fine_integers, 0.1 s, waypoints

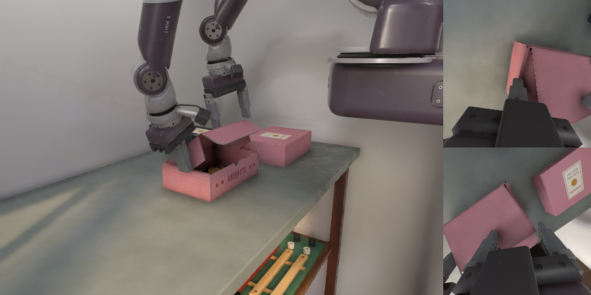R 430 -20 156, -10 -21 -97, -36 -90 23, 86. L 443 155 76, -1 -38 -92, -1 -92 38, 0. Base. Camera -18 678 318, 54 -79 -28, -83 -56 -1
42963,-2026,15591,28647,-5523,-816,8591,44313,15524,7552,27466,-146,-82,0,0,0,0

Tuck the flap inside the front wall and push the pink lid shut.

42457,-1086,15500,28630,-7285,-805,8614,44190,15448,7233,27541,-135,-114,38,-1,18,0
